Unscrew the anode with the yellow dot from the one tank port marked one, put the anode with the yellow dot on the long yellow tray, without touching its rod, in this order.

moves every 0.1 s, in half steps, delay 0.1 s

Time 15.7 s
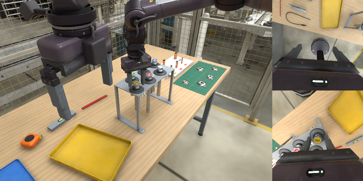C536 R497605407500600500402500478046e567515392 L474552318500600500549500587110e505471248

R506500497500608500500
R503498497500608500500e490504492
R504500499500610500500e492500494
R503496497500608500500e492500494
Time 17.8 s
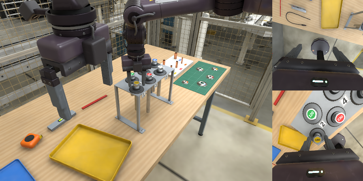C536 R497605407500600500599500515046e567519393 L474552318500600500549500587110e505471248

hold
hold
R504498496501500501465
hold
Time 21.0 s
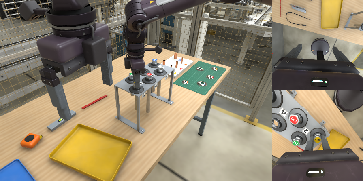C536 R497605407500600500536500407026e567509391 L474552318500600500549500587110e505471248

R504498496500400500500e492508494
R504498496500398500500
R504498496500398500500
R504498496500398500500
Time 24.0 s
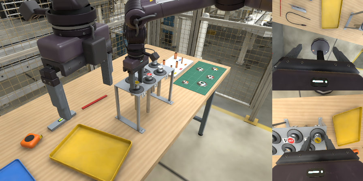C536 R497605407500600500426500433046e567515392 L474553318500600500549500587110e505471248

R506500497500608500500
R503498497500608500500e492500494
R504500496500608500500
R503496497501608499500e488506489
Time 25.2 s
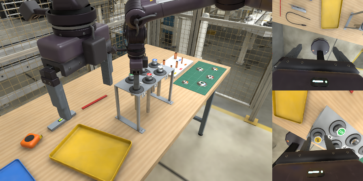C536 R497605407500600500522500598046e567514393 L474552318500600500549500587110e505471248

R503498497500608500500
R503498497500608500500
R506500497500608500500e493520498
R504498496500602500500
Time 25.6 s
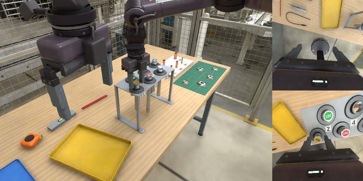C536 R497605407500600500587500550046e568517393 L474552318500600500549500587110e505471248

R503498497500562500500
R503498497500520500500
R503498497
hold
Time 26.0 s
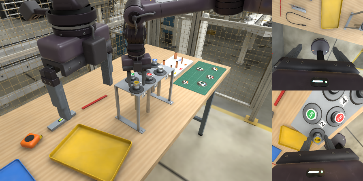C536 R497605407500600500599500513046e568518393 L474552318500600500549500587110e505471248

R504498496500500500460
R504498496500500500460
R503498497500500500460
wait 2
R503498497500500500462
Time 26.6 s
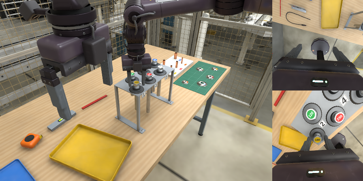C536 R497605407500600500599500513031e568518393 L474552318500600500549500587110e505471248

hold
hold
R504498496500492500500
R504498496500456500500
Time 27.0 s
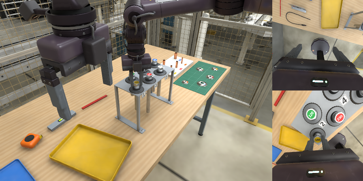C536 R497605407500600500599500514026e568518393 L474552318500600500549500587110e505471248

R504498496500418500500
R503498497500402500500e489484494
R503498497500398500500
R503498497500398500500
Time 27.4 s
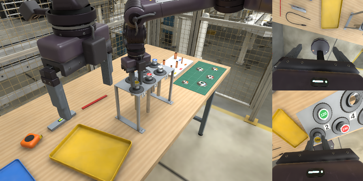C536 R497605407500600500573500569026e567515392 L474553318500600500549500587110e505471248

R503498497500398500500
R503498497500398500500e489480488
R503498497500400500500
R503498497500400500500
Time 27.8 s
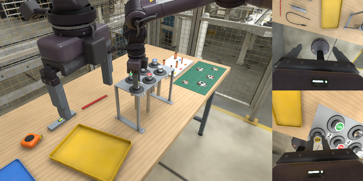C536 R497605407500600500502500600026e567510391 L474552318500600500549500587110e505471248

R503498495500398500500
R503498495500398500500e490506492
R503498495500398500500
R503498495500398500500e492508494
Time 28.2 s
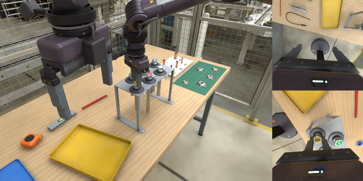C536 R497605408500600500432500573026e567508391 L474553318500600500549500587110e505471248

R503498495500400500500
R503498495500400500500e493508495
R503498495500398500500
R503498495500398500500e490506492 L503500497
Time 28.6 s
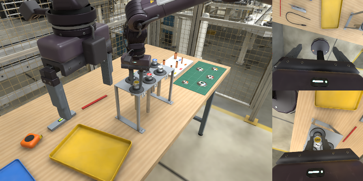C536 R497604408500600500400500504026e567508391 L474552318500600500549500587110e505471248

R503498495500398500500e493510495
R505498493500398500500e493510495
R506498495500400500500e492506494
R506498495500398500500e492506494
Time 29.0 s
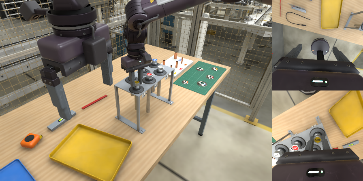C536 R497604408500600500427500432026e567508391 L474553318500600500549500587110e505471248

R506498495500398500500e488512492
R506498495500400500500e488514492
R506498495500400500500e490506492
R506498495500398500500e489504491
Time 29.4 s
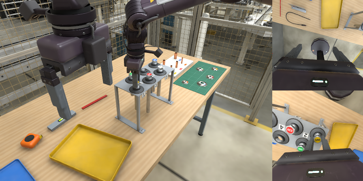C536 R497604407500600500496500400026e567508391 L474553318500600500549500587110e505471248

R504498496501398499500e489504491
R504498496501398499500e489504491
R504498496500398500500e490506492
R504498496500398500500
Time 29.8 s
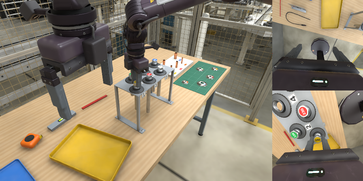C536 R497604407500600500568500427026e567508391 L474552318500600500549500587110e505471248

R504498496500400500500
R504498496500398500500
R504498496500406500500
R504498496500442500500
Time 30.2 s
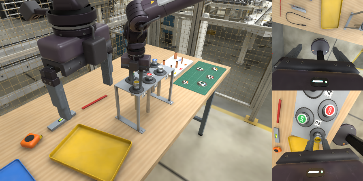C536 R497604407500600500600500496026e566503389 L474553318500600500549500587110e505471248

hold
hold
hold
R504498496500500500520
hold
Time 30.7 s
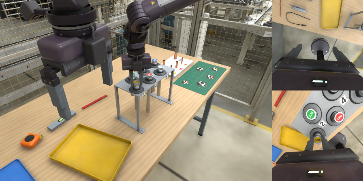C536 R497604407500600500599500513026e566503389 L474553318500600500549500587110e505471248

hold
hold
R503498497
hold
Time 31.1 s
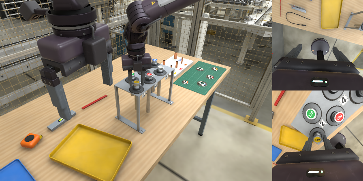C536 R497604407500600500599500513046e566503389 L474552318500600500549500587110e505471248

R501500499500526500500
R503500500500570500500
R504498499500600500500
R503498497500608500500
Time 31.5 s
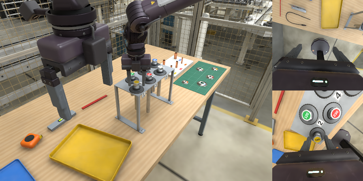C536 R497604407500600500597500478046e566506390 L474553318500600500549500587110e505471248

R503498497501608499500
R504498499501610499500
R503498497500608500500
R503500497500608500500
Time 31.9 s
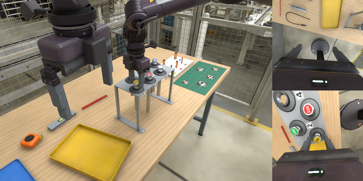C536 R497604407500600500548500412046e567511392 L474553318500600500549500587110e505471248

R503498497501608501500
R503498497501608501500e496514498
R503498497500608500500
R502498496500608500500e488506489
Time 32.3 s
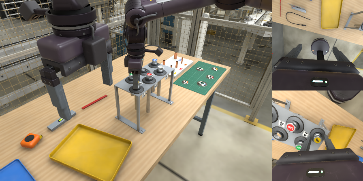C536 R497604407500600500467500405046e568515393 L474552318500600500549500587110e505471248

R504500496500608500500e491498490
R503498497500608500500 Le500504508
R503496497500610500500e490506492
R503498497500610500500e489504491
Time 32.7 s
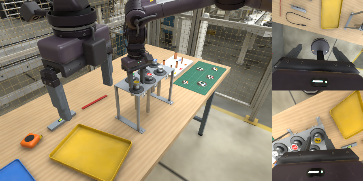C536 R497604407500600500408500461046e568514393 L474552318500600500549500587110e505471248

R503500497500608500500e490504492
R503498497500608500500
R503498497501610499500e490506495
R506498497501608499500e489500491
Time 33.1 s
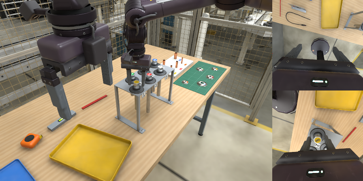C536 R497604407500600500410500543046e568515393 L474553318500600500549500587110e505471248

R503496497500608500500e490502492
R503498497500610500500e489502491
R503500497500610500500e489502491
R503498497500608500500
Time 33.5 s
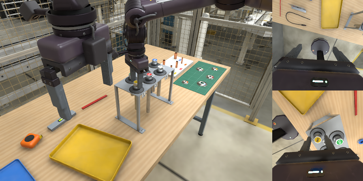C536 R497604407500600500471500596046e567514392 L474553318500600500549500587110e505471248

R503498497500608500500e490504492
R504500496500608500500e492498494
R504496496500608500500e492504494
R503498497500610500500
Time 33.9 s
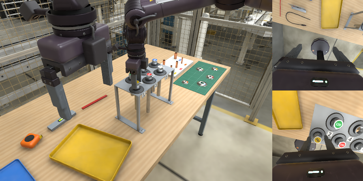C536 R497604407500600500551500586046e567514393 L474552318500600500549500587110e505471248

R503500497500610500500
R503500497500608500500
R503498497500582500500e490512495
R504498496500538500500
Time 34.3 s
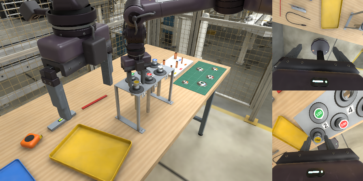C536 R497604407500600500598500522046e567518393 L474553318500600500549500587110e505471248

hold
hold
hold
R503498497500500500460
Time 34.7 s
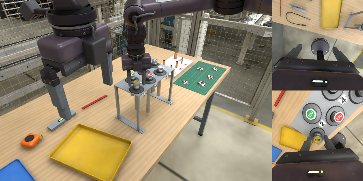C536 R497604407500600500599500512046e568518393 L474552318500600500549500587110e505471248

R503498497500500500460
R503498497501500501460
hold
R503498497500500500500
R503498497500500500465
hold
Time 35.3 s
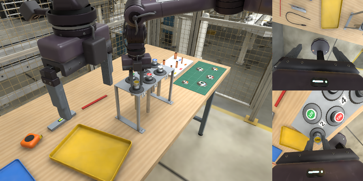C536 R497604407500600500599500512027e568518393 L474552318500600500549500587110e505471248

hold
R503498497500476500500
R503498497500436500500
R503498497500408500500
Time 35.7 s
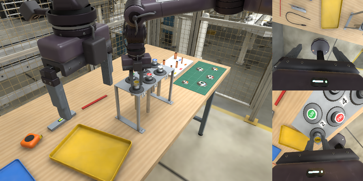C536 R497604407500600500596500527026e568517393 L474553318500600500549500587110e505471248

R503498497500398500500e489484491
R503498497500398500500
R503498497500398500500
R503498497500398500500
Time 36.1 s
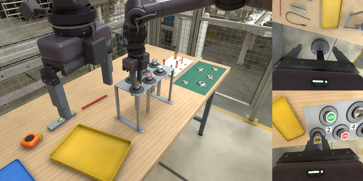C536 R497604407500600500550500586026e567513393 L474552318500600500549500587110e505471248

R503498497500398500500e487482485
R502498496500398500500
R502498496500398500500
R502498496500398500500e489500491
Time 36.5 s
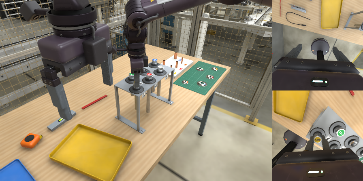C536 R497604407500600500475500597026e567509391 L474553318500600500549500587110e505471248

R503498495500398500500
R503498495500398500500e490506492
R503498495500396500500
R503498495500398500500e490506492
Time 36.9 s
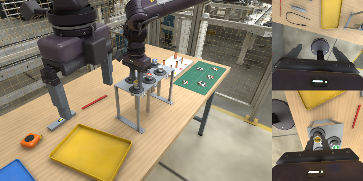C536 R497604408500600500413500550026e567508391 L474553318500600500549500587110e505471248

R503498495500398500500e493510495
R503498495500398500500e495510497
R505498493500398500500e493508495
R505498493500398500500e492506494
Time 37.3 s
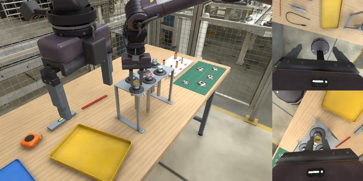C536 R497604408500600500404500474026e567508391 L474552318500600500549500587110e505471248

R505498493500398500500e493508495
R506498495500398500500e493508495
R506498495500398500500e492506494
R506498495500398500500e493508495
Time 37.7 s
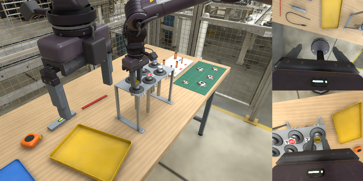C536 R496604408500600500451500413026e567508391 L474553318500600500549500587110e505471248

R506498495500398500500e492508494
R506498495500398500500e490506492
R506498495500398500500e490504492
R506498495500398500500e490504492
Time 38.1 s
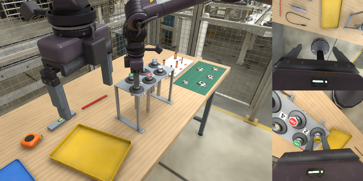C536 R496604407500600500527500404026e567508391 L474553318500600500549500587110e505471248

R504498496500398500500e492508494
R506498497500398500500
R506498497500398500500
R506498497500398500500
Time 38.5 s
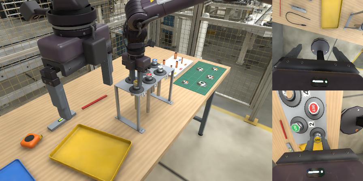C536 R497604407500600500587500451026e566506390 L474553318500600500549500587110e505471248

R506498497500398500500
R506498497500422500500
R503500497500464500500
hold
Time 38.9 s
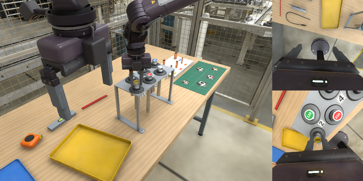C536 R497604407500600500599500514026e566502389 L474553318500600500549500587110e505471248

hold
hold
R504500499500500500520
hold
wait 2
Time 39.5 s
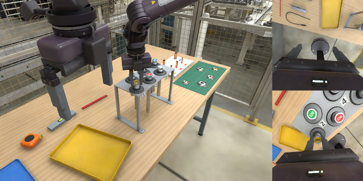C536 R497604407500600500599500515026e566502389 L474553318500600500549500587110e505471248

hold
R503498497
hold
hold
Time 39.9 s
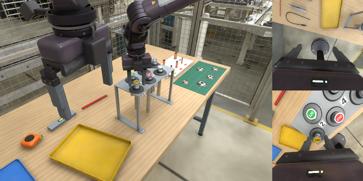C536 R497604407500600500599500515046e566502389 L474553318500600500549500587110e505471248

R501496499500524500500
R501496499500568500500
R503500497500596500500
R504500499500604500500
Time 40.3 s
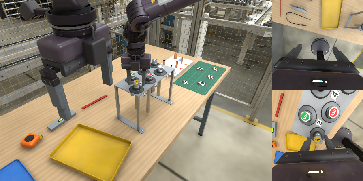C536 R497604407500600500596500471046e566505390 L474553318500600500549500587110e505471248

R504498499500604500500
R503498497501604499500
R503498497501604499500
R503498497500604500500
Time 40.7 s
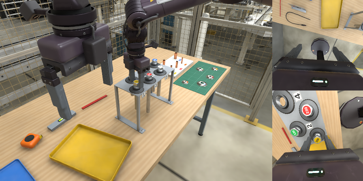C536 R497604407500600500545500411046e567510391 L474552318500600500549500587110e505471248

R503498497500604500500
R503500497500604500500
R503500497501604501500e495514497
R504498499500604500500e493502495
